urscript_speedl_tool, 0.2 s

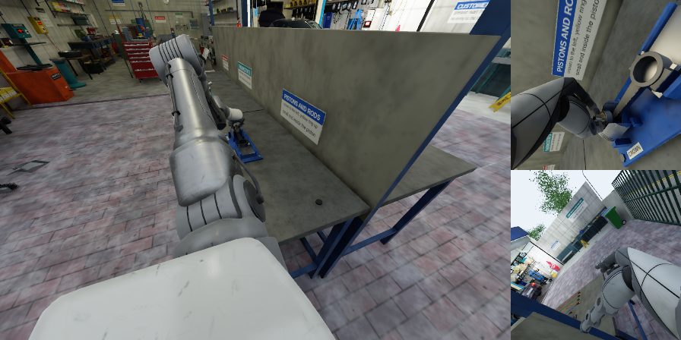R 489 37 118, 1 22 98, 99 11 -3, 104, tips 9 -10 133, 25 112 135, 7 113 135, -11 113 131. L -110 444 902, -14 81 57, -93 8 -35, 5, tips 16 -36 134, 18 -67 136, 7 -48 67, -11 -47 60. Base. Head 71 40. Camera 535, 0 65 76, 100 0 0

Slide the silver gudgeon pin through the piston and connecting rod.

speedl(in_tool([0.000, 0.000, 0.000, 0.00, 0.00, 0.00]), a=5) # right
rq_move(0) # right
set_thumb([0.000, 0.000, 0.000]) # right
set_index([0.000, 0.000, 0.000]) # right
set_middle([0.000, 0.000, 0.000]) # right
set_ring([0.000, 0.000, 0.000]) # right
speedl(in_tool([-0.013, -0.006, -0.019, 0.00, 0.00, 0.00]), a=5) # left
rq_move(235) # left
set_thumb([-0.001, 0.016, 0.000]) # left
set_index([-0.001, -0.018, 0.002]) # left
set_middle([0.000, 0.000, 0.000]) # left
set_ring([0.000, 0.000, 0.000]) # left
set_base([0.000, 0.000, 0.00])
set_head([0.00, 0.00])
